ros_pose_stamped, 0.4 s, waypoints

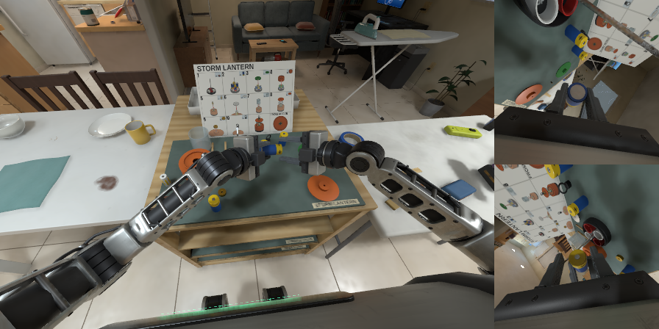R 457 -158 962, 65 61 -46, -57 -1 -82, 49. L 461 -103 959, 61 -67 -43, 57 0 82, 32. Base. Head -6 51. Camera 116 -8 1326, 63 -7 -78, -11 -99 0
right_pose: {position: {x: 0.4569, y: -0.1576, z: 0.9625}, orientation: {x: -0.701, y: 0.487, z: -0.106, w: 0.510}}
right_gripper: {position: 0.0493}
left_pose: {position: {x: 0.4607, y: -0.1027, z: 0.9591}, orientation: {x: 0.704, y: 0.467, z: 0.081, w: 0.529}}
left_gripper: {position: 0.0320}
base: {forward: 0.0000, left: 0.0000, turn_left: 0.000}
head: {pan: -0.107, tilt: 0.890}

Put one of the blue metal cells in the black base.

right_pose: {position: {x: 0.4542, y: -0.1912, z: 0.9666}, orientation: {x: -0.746, y: 0.433, z: -0.146, w: 0.485}}
left_pose: {position: {x: 0.4632, y: -0.0900, z: 0.9567}, orientation: {x: 0.727, y: 0.433, z: 0.100, w: 0.524}}
left_gripper: {position: 0.0221}
base: {forward: -0.0001, left: 0.0000, turn_left: 0.000}
